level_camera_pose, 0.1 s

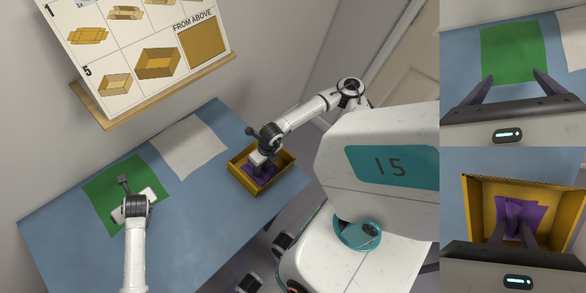R 186 950 502, 1 100 1, 78 -1 62, 36. L -282 892 334, -31 88 36, 76 0 65, 115. Base. Camera 969, 2 84 54, 100 -2 0
R547738375501600501578499562036 L430723333469588536576500565115 B500500500

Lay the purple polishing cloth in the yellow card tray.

R547738375501600500578499562036
